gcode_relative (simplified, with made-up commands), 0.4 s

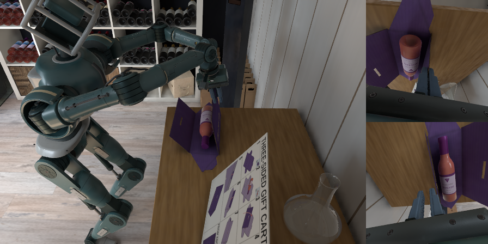R 588 37 189, 26 9 -96, -97 -3 -26, 13. L 576 163 125, 24 -51 -82, 96 3 26, 2. Base. Camera 608 -882 834, -13 76 -64, 99 16 -1

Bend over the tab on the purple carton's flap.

T1 G91 G1 X-4.4 Y-0.8 Z-0.8 A0.4 B0.1 C0.0 S13.0
T2 G91 G1 X-0.3 Y-0.1 Z0.0 A0.0 B0.0 C0.0 S2.6
